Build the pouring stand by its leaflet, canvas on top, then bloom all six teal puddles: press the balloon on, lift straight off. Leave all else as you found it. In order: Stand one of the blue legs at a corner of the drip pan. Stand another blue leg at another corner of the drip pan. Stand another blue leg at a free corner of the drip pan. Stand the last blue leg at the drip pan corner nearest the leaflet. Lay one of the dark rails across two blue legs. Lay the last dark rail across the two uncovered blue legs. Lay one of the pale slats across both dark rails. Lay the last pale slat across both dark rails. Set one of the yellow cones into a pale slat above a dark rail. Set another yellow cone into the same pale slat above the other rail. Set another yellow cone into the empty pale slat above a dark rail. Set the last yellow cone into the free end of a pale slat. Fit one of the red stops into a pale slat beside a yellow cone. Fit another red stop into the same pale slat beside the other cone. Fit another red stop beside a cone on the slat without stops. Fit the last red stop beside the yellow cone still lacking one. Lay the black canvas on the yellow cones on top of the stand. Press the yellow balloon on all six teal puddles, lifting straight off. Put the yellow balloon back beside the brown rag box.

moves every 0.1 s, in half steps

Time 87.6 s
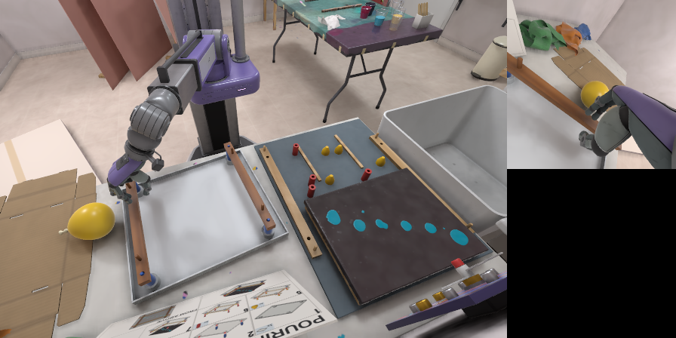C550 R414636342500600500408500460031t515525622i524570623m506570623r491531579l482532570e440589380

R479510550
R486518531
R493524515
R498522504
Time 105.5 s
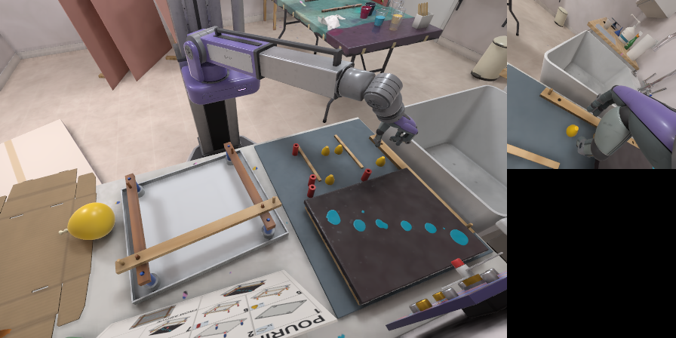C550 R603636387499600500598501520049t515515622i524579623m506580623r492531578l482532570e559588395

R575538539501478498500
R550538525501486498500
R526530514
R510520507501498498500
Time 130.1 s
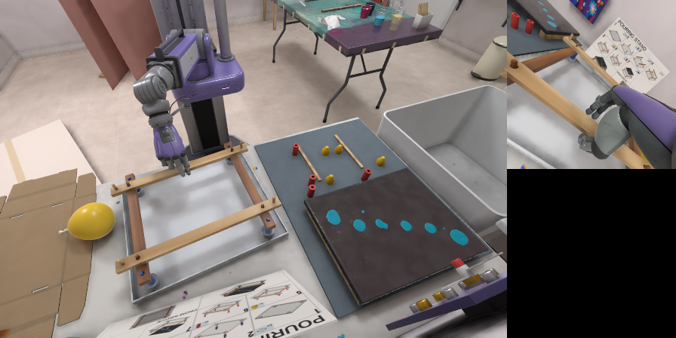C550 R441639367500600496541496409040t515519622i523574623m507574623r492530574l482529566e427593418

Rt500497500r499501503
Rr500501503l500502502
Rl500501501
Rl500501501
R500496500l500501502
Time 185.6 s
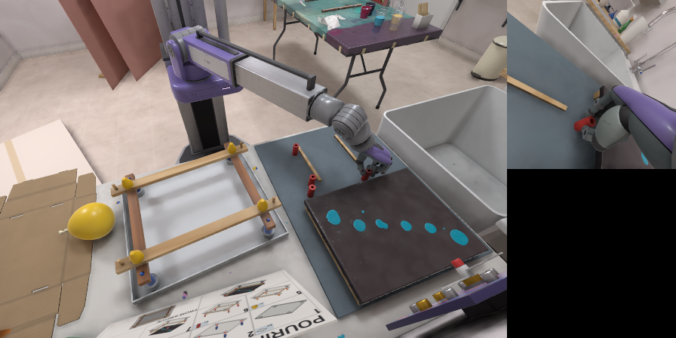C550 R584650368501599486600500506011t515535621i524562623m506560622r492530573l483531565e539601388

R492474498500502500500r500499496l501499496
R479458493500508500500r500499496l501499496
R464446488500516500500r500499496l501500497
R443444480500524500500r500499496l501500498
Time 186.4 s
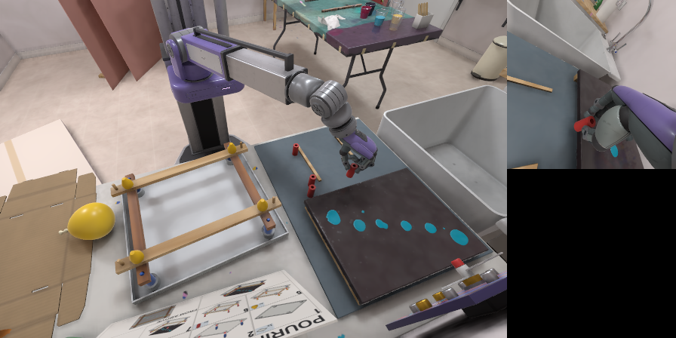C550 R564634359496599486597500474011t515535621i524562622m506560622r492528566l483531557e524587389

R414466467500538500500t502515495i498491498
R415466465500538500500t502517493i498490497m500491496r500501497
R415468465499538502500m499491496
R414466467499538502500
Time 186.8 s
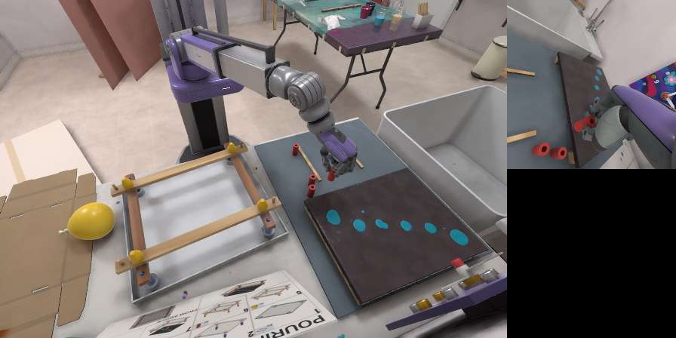C550 R547627352493599488587500450011t515535621i524561622m506560622r492529564l483531556e512582389

R416468468500538500500
R414468467500538500500
R413470464499538502500
R415470465499538502500
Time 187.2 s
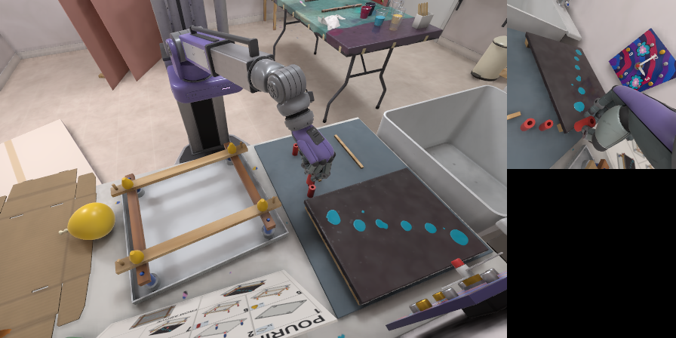C550 R530622344490599490570500429010t515535621i524561622m506560622r492529564l483531556e502577388

R415472465499538502500
R416476468500538500500
R418480469500536500500
R427492473499532502500
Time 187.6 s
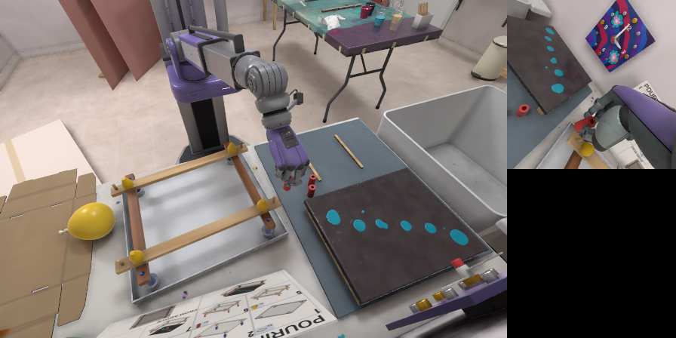C550 R514617337488599494550500413010t515535621i524561622m506560622r492529564l483531556e493573385

R442504478499526502500
R465514486497516501500
R481516493497508501500t501513495i498491498m500492497
R492510498t501510497i498493499m500494498
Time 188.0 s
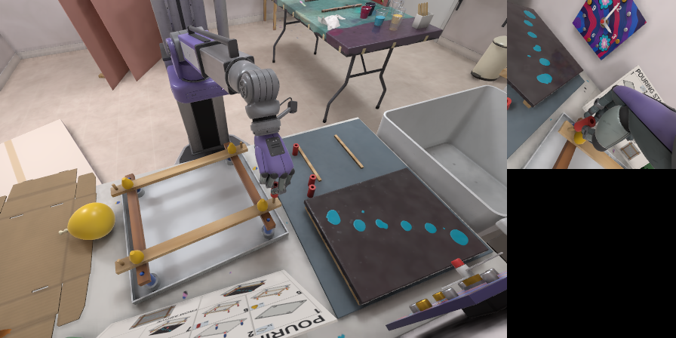C550 R508620335487599494541500409011t515535621i524562622m506560622r492529564l483531556e489575384

R496504500i498492498
Rm500494497
Rt501512496i499493498
hold
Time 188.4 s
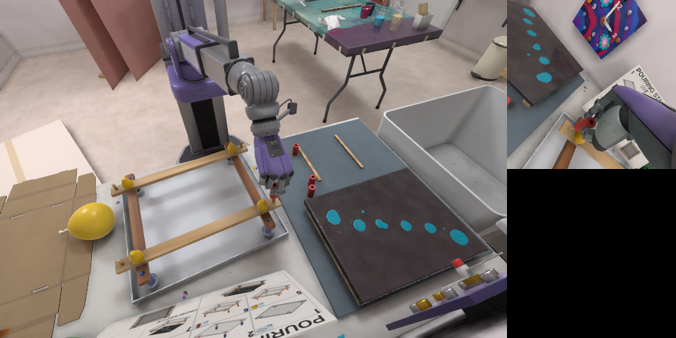C550 R508621334487599494541500409011t515534622i523561622m506559622r492529564l483531556e489576384

hold
hold
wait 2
R497502503504500495500
R497508503506500492500
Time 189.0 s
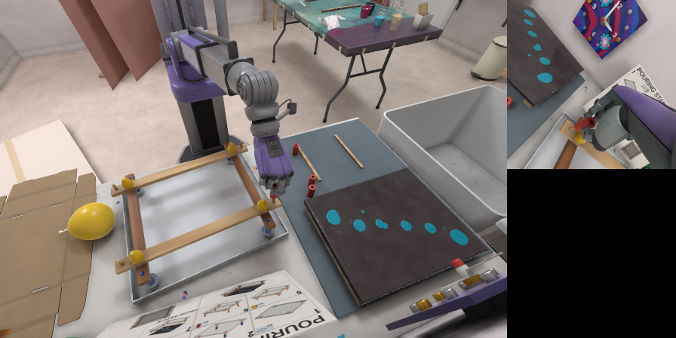C550 R508621334488599495541500409011t515534622i524561622m506559622r492529564l483531556e489576383

R497518501
R497524501
R499526502
R497522501
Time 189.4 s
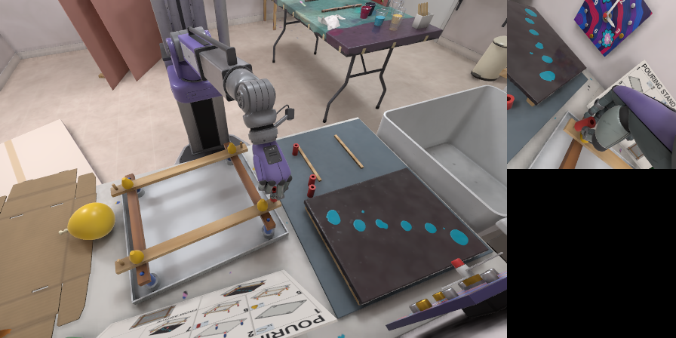C550 R508626335490599496541501409011t515534622i524561622m506559622r492529564l483531556e487580383

R497522501t501515494i499493498
R496522500t502516494i498492498m500493498
R496520500t502518493i498490498m500492497
R494516499t502517493
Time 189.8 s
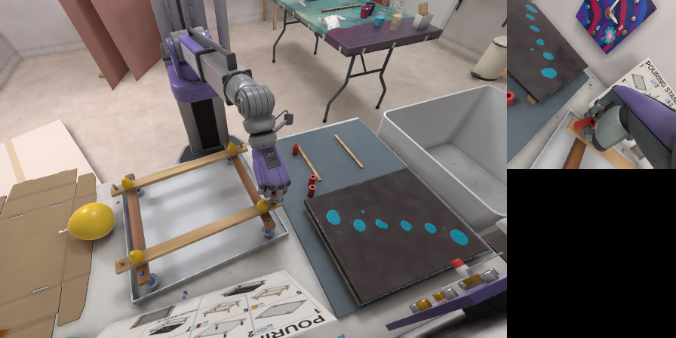C550 R507629334490599496541501409011t515535621i523561623m506560623r492529564l483531556e487583383

R496510500
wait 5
R496506500t501509497i499495499m500496498
R496504500t500501500i500501500m500501500r500500499l499500500
R496502500t500499500r500500501l499500500
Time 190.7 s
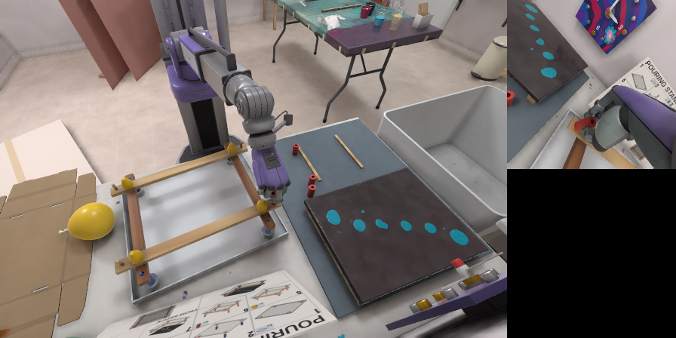C550 R507630334490599496541500409011t515534621i524561623m506560622r492529564l483531556e487583383

Rr500500501l501500500
R497498501t500499500i499500500m500501500r500500501l501500500
R497494501i500501500m500502500l501500501
R497490501t500495500i500505500m500506500r500500501l500500502
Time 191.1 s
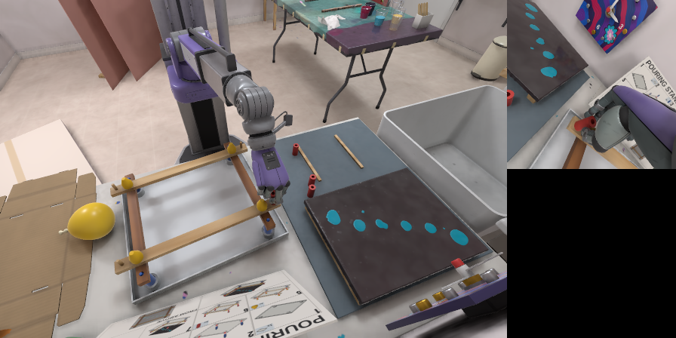C550 R507630334490599497541501409016t515532622i524563623m506562622r492529565l483531556e487583383

R497488501t500491500i500512500m500509500r500500505l500500507
R499480502t500489500i500512499m500511500r500499506l500499507
R500474504500502500500t500491500i500509499m500509500r499501508l500500506
R504464506501510498500i500503499r499502506l500500506
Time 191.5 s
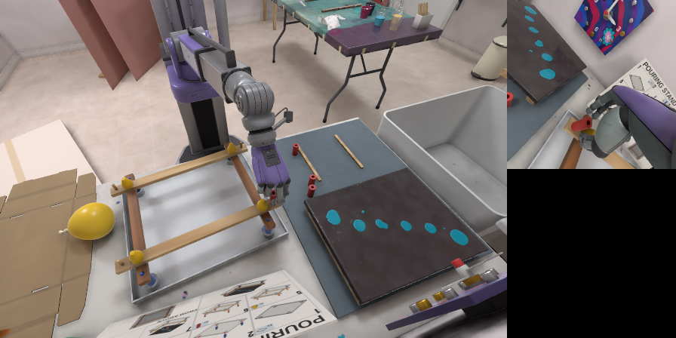C550 R507626334490599496540501408038t515522622i524576623m506573622r492529572l482531563e487581383

R511460509501518498500r499502505
R519466511499526497500l500500504
R526478516499534497500r500501502l500501502
R529490518499538497500l500501502
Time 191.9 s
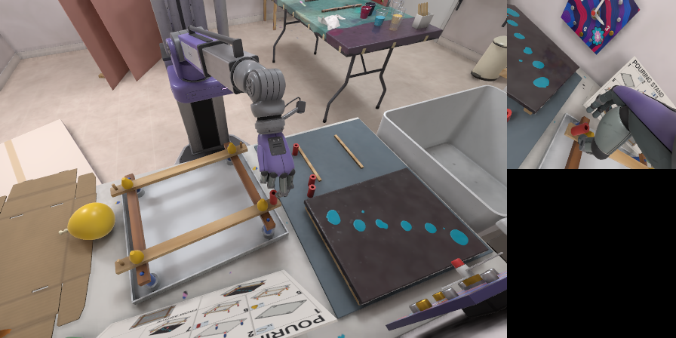C550 R511621337492600498524500403042t515519622i524576623m506576622r491531577l482531568e493576386

R528498520501540498500l500501502
R528504520501538498500l500501502
R529506518499538497500
R527508517499538497500
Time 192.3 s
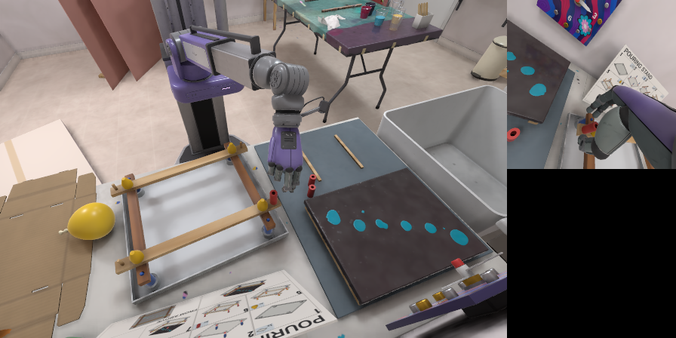C550 R516621340493600500501500400042t515519622i524576623m506576622r492531578l482532570e504576389

R528510520499540497500
R528510520499540497500
R529510518499538497500
R529512518499538497500
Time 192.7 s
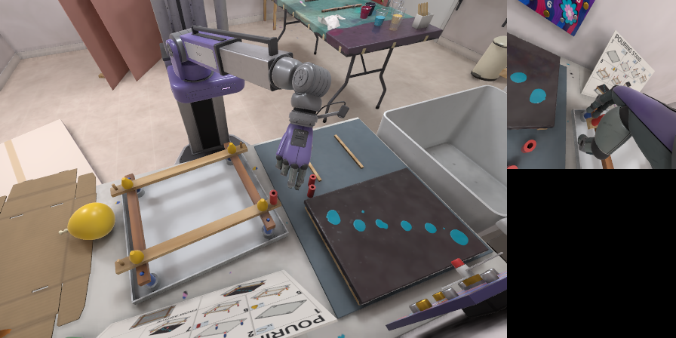C550 R523624344495600501470500405042t515519622i524576623m506576622r492531578l482532570e516578391

R528512520499538497500
R528514520499540497500
R527514519499540497500
R529516518499540497500
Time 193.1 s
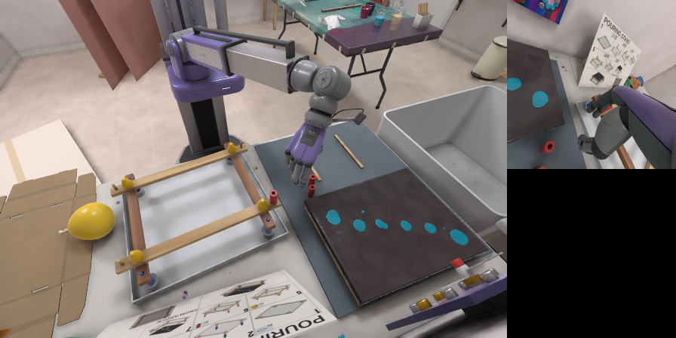C550 R529627348497600501445500416042t515519622i524576623m506576622r492531578l482532570e527581392

R529518518499538497500
R527524519499538497500
R527530519498536499500
R523536517498532499500
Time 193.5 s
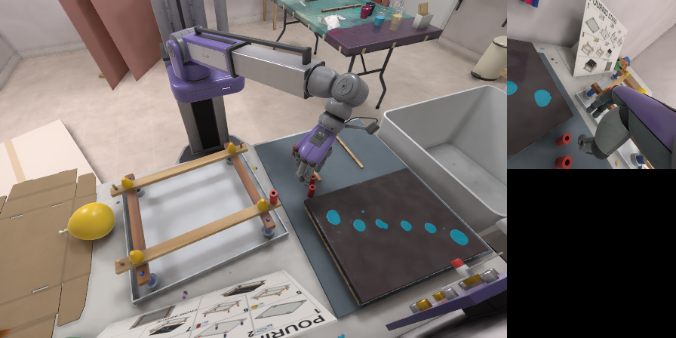C550 R535632351499600500425500434042t515519622i524576623m506576622r492531578l482532570e537585391

R518540513501526498500
R511536509501516498500
R505526504500508500500
R499512502
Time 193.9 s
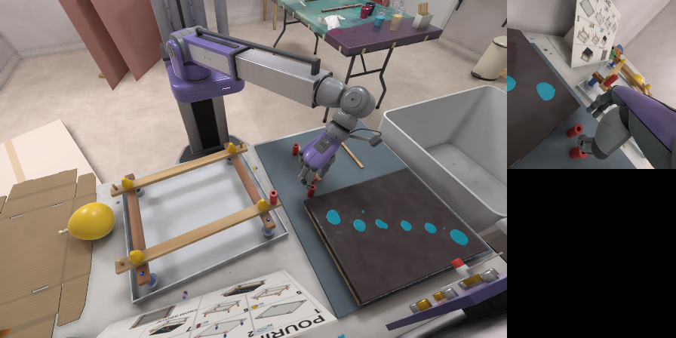C550 R538639353500600500417500444042t515519622i524576623m506576622r492531578l482532570e542592391

hold
hold
hold
R499512502t500503500i500497500m500497500
R499526502501502498500t500507500i500494500m500494500
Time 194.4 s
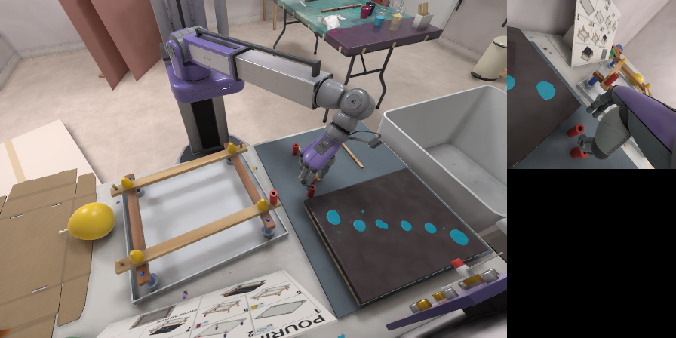C550 R538641353499600500417500444041t515520622i524576623m506575622r492531578l482532570e542593390

R499538502t500510500i500491500m500491500
R498536499t500511500i500490500m500490500
R498530499t500510500i500489499m500489500
R497522501t501501500i500499500m500499500
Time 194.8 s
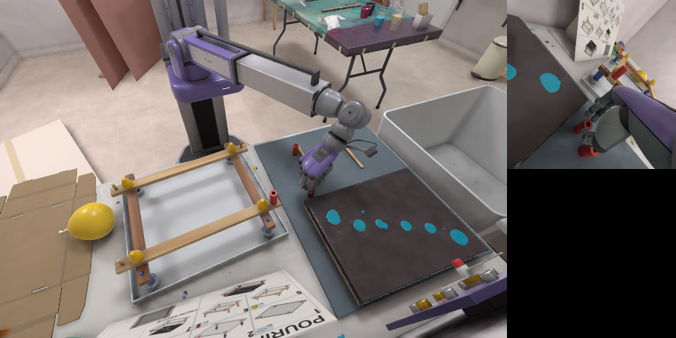C550 R538648353500600501417500445017t515532622i524564623m506563623r492531578l482532570e542599390

R497514503t501507497i499496499m500497498r500499497l501500499
R497506501t502514494i499494498m500494497r500499496l501499496
Rt502518493i499490498m500491497r500499496l502499496
Rt501515494r500499496l502499496
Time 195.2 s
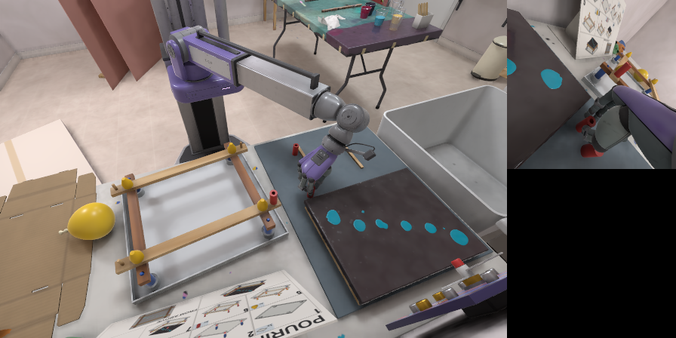C550 R538651353500600501416500445012t516535620i524562622m506561622r492531575l483531567e542601390

Rt501514495r500499496l502500496
Rm499492497r500499496l501499496
R497488501r500499496l501499496
R494474499500498500500t502515494r500499496l500500497
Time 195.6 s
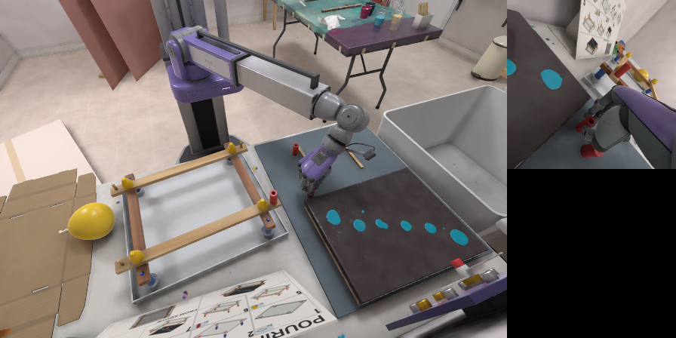C550 R538650353500600501417500445011t515535621i524561623m506561622r492529571l484530561e542601390

R485450495500496500500t502516494i498491498m500492497r500499496
R472432489500494500500r500499496l500500498
R456416482500490500500r500500496l500500498
R444410479500486500500
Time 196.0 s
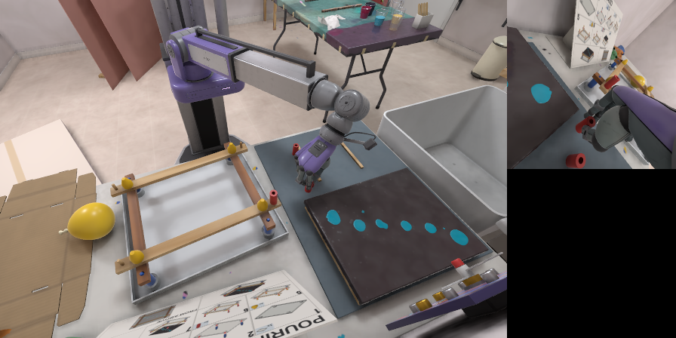C550 R534638351500600501419500441011t516535621i524561623m506560622r492528567l483530558e537590389

R431410473498484499500
R425416468498482499500r500500497l501501500
R417424464500480500500
R414430462500478500500
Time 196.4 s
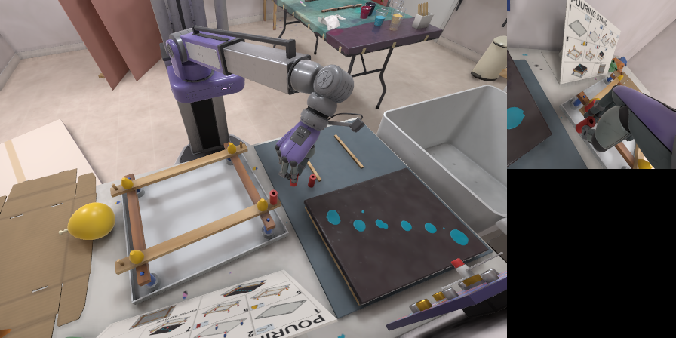C550 R520622344500600501427501432011t516535621i524561623m506560622r492529565l483531557e522576386

R408438460499478502500
R405448458499478502500
R401456457498476499500
R398464458498476499500
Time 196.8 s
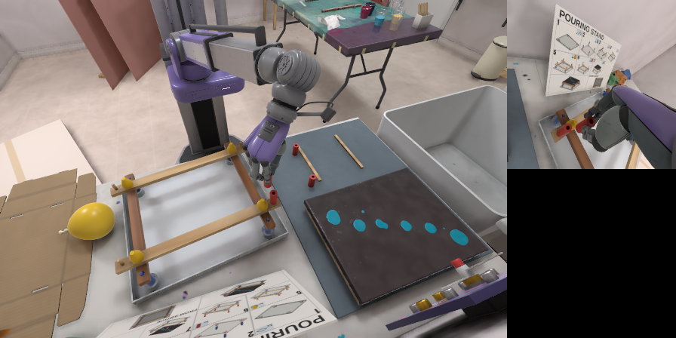C550 R504612336500600501437500422011t516535621i524561623m506560622r492529564l483531556e503567380

R395466456498474499500
R396470454500474500500
R394472453500474500500
R396474454499476502500
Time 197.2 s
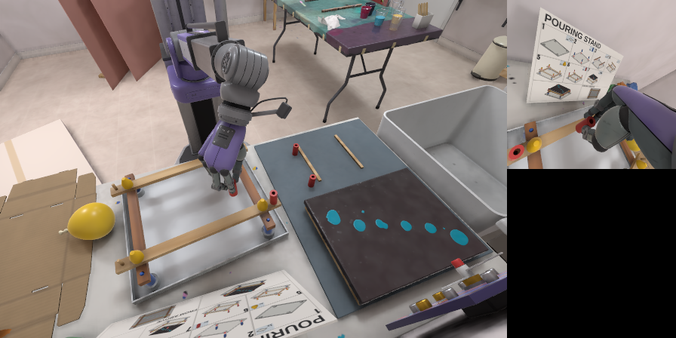C550 R481605325500600501454501411011t516535621i524561623m506560622r492529564l483531556e482562374

R395476456497476501500
R395480456498474499500
R395482456498474499500
R394486453498474499500
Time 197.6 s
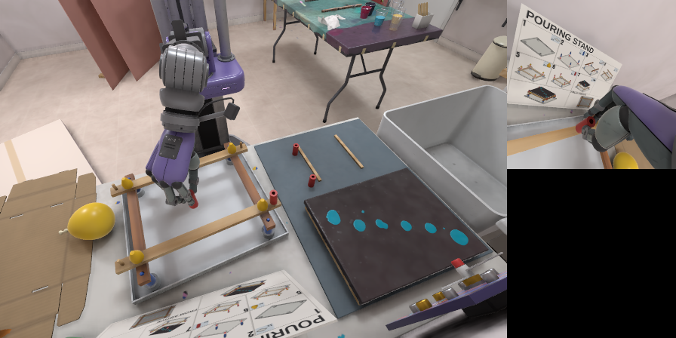C550 R460601316500600501471500404011t516535621i524561623m506560622r492529564l483531556e460559366

R394494453500474500500
R394506453500474500500
R397520455497476501500
R400532458497476501500
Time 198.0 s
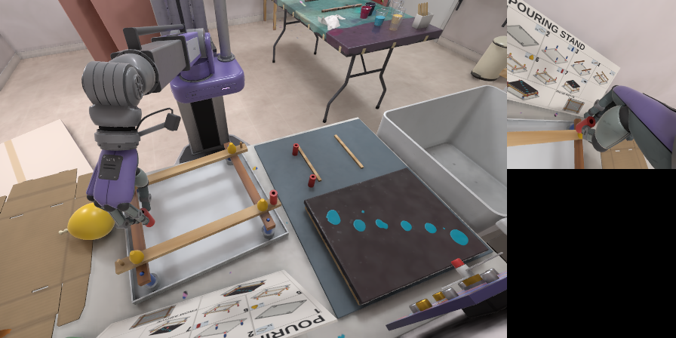C550 R440602305500600500488500401011t516535621i524561623m506560622r492529564l483531556e438559357

R408546462500478500500
R414556462500478500500
R430564470498482499500
R448558478498488499500
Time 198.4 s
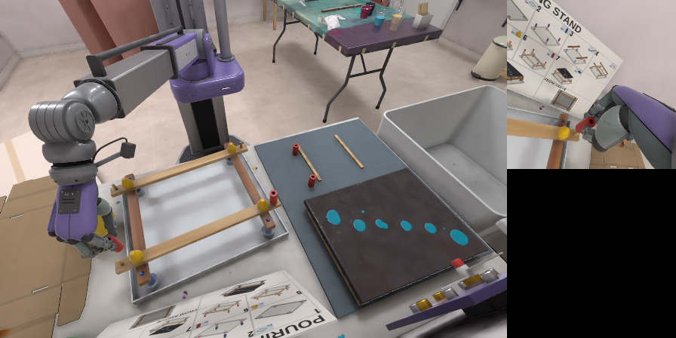C550 R423613297500600500503500400011t516535621i524561623m506560622r492529564l483531556e420569349

R469546490500494500500
R486530496
R496514500t501515494m499491496
hold
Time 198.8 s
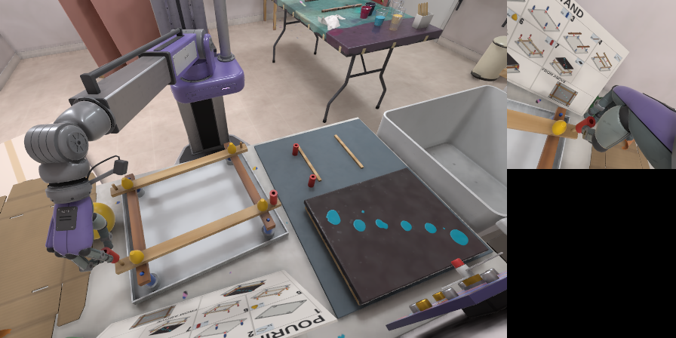C550 R419621295500600500506500400011t516535621i524561623m506560622r492529564l483531556e415575347

hold
hold
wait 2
R501498503
R503498503
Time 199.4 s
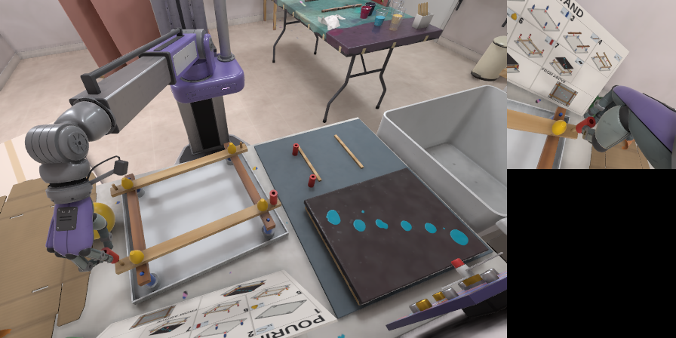C550 R419621295500600500506500400011t515535621i523561622m505560622r492529564l483531556e415575347

hold
hold
hold
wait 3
R498502504495498497500
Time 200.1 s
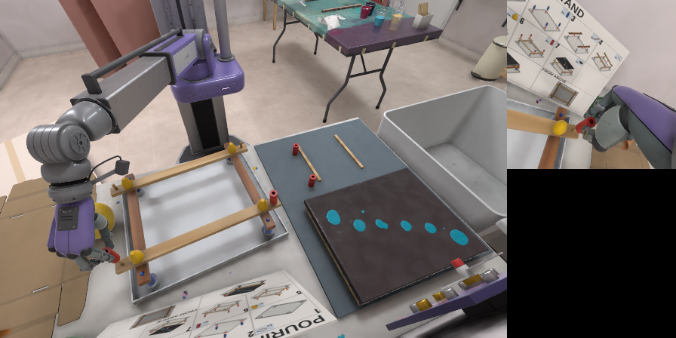C550 R419621295500600500506500400011t515535621i523561622m505560622r492529564l483531556e416575348

R498508504492500494500
R498516504494500495500
R501522503
R501526503
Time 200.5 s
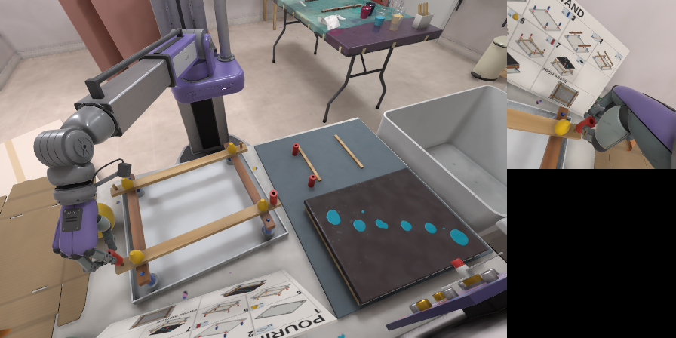C550 R419625296503600497506496400010t515535621i523561622m505560622r492529564l483531556e415579350

R501524503
R499524502
R501524503
R504522502t500515495
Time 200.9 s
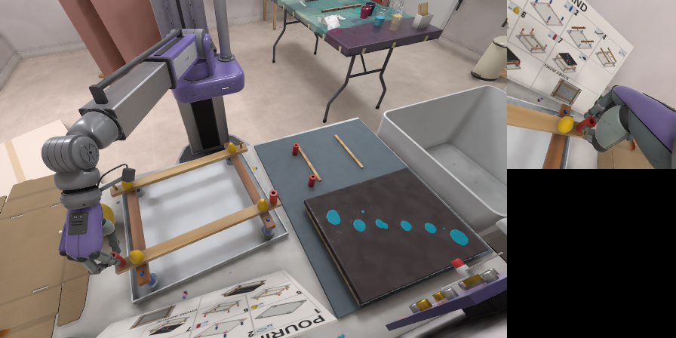C550 R420629296503600496506496400010t515535621i523560622m505560622r492529564l483531556e415583350

R504518502
hold
R501508503
hold
